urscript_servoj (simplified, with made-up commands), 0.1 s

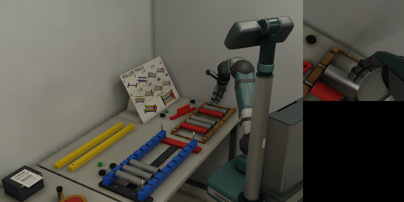R joints 38 44 69 46 44, 611 -388 88, 16 40 -90, 25 -90 -36, 40, tips 15 19 124, 24 74 125, 6 74 125. Torso joints 499. Base. Camera -640 1078 955, 71 -57 -41, -63 -77 -2
servoj([0.6650, 0.7701, 1.2119, 0.7973, 0.7682])
rq_move(148)
set_thumb([0.015, 0.019, 0.124])
set_index([0.024, 0.074, 0.125])
set_middle([0.006, 0.074, 0.125])
set_torso([0.499])
set_base([0.000, 0.000, 0.0000])

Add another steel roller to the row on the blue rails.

servoj([0.6894, 0.8791, 1.0655, 0.8288, 0.7047])
rq_move(149)
set_thumb([0.016, 0.019, 0.124])
set_base([0.000, 0.000, 0.0002])
